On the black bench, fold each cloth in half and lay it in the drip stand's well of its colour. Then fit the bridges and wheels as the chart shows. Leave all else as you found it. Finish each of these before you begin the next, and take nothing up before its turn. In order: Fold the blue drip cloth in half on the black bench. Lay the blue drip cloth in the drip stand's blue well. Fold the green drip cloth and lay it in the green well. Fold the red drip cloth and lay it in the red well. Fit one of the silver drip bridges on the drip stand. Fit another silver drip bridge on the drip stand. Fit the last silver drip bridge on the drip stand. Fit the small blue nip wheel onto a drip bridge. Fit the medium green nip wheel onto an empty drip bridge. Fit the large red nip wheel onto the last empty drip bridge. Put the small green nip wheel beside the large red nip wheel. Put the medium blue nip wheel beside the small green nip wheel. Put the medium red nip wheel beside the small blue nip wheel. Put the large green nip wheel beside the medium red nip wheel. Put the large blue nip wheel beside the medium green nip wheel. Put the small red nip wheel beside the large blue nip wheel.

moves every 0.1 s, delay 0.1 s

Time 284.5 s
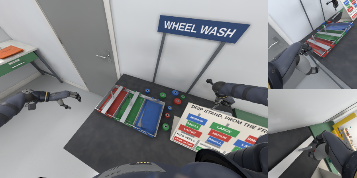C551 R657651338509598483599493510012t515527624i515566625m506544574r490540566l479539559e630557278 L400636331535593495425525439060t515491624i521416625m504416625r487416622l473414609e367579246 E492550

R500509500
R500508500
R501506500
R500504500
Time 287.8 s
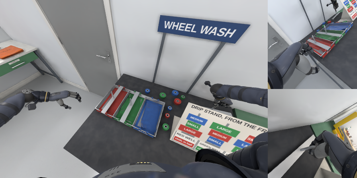C551 R657655338509598483599493510000t516536624i517557626m506545563r490541557l478541551e629559280 L400636331535593495425525439060t515491624i521416625m504416625r487416622l473414609e368579246 E492550

R500498500r499501499
R500496500
R500495500
R500495500
R500495500
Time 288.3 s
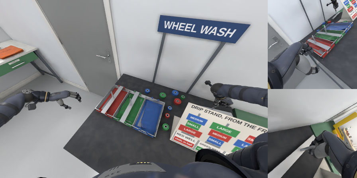C551 R657654338509598483599493510000t516536624i517557626m506545563r490542556l478541551e629558279 L400636331535593494425525439060t515491624i521416625m504416625r487416622l473414609e367579246 E492550

R500495500
R500495500
R500496499
R499497499
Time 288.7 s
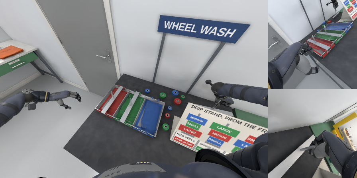C551 R657652338509598483599493510000t516536624i517557626m506545563r490542556l478541551e630558278 L400636331535593494425525439060t515491624i521416625m504416625r487416622l473414609e367579246 E492550

R499497500
hold
hold
hold
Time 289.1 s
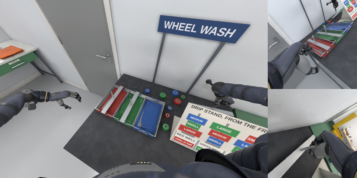C551 R657651338509598483599493510000t516536624i517557626m506545563r490542556l478541551e630558278 L400636331535593494425525439060t515491624i521416625m504416625r487416622l473414609e367579246 E492550

R499492499
R497485499501500500500
R494480499502500500500
R491478500
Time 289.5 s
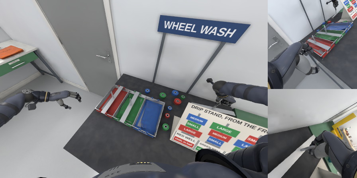C551 R655646338508598484599493510000t516536624i517557626m506545563r490542556l478541551e631556275 L400636331535593494425525439060t515491624i521416625m504416625r487416622l473414609e367579246 E492550

R487482502
R483487504
R478490506
R474491508t503513496r500501500
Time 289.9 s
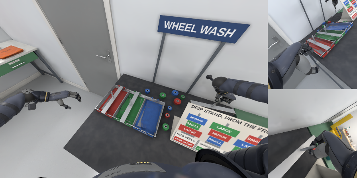C551 R650641339509598485599493510000t516536624i517557626m506545563r490542556l478541551e632555274 L400636331535593494425525439060t515491624i521416625m504416625r487416622l473414609e367579246 E492550

R472493508
R471495508
R472497507
R473497507500499500500e494497513
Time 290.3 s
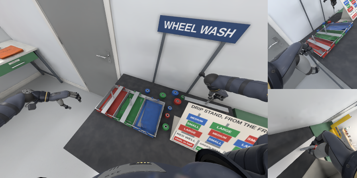C551 R636638343509598484599493510000t518536624i517557626m506545563r490543556l478541551e629555279 L400636331535593494425525439060t515491624i521416625m504416625r487416622l473414609e367579246 E492550

R474498507500498500500e494496512
R474498507500498500500e493498513
R474498506500498501500
R473498506500498501500
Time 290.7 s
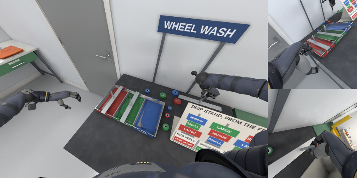C551 R625638346509598485599493513000t518536624i517557626m506545563r490543556l478541551e626554285 L400636331535593494425525439060t515491624i521416625m504416625r487416622l473414609e368579246 E492550

R474499506500498500500t499512495
R474499507
R474499506500498500500
R473499505
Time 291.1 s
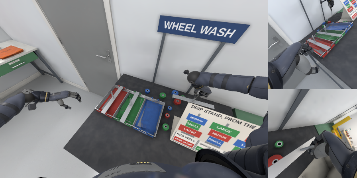C551 R613638349509598485598493516000t517536624i517557626m506545563r490543556l478541551e622555291 L400637331535593494425525439060t515491624i521416625m504416625r487416622l473414609e368579246 E492550

R473499504500498500500e489499515
R474499503500497500500e490498513
R474498503500495500500e491500511
R473498503500492501500e492498510
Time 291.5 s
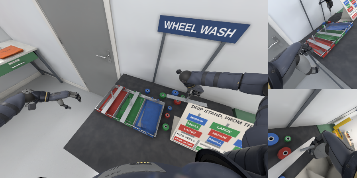C551 R602637350510598486598493521000t516536624i517557626m506545563r490543556l478541551e618555297 L400636331535593494425525439060t515491624i521416625m504416625r487416622l473414609e368579246 E492550

R472499502500491501500
R473499501500491500500
R472499500500490500500
R472499499500490500500
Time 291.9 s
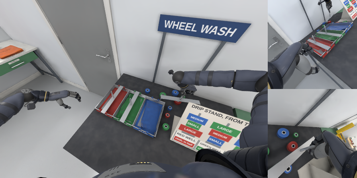C551 R590636351512598487594493535000t516536624i517557626m506545563r490543556l478541551e614554301 L400635331535593494425525439060t515491624i521416625m504416625r487416622l473414609e367578246 E492550

R472499498500490500500
R472500498500490500500
R474500498500490500500
R475499497500490500500e491498508
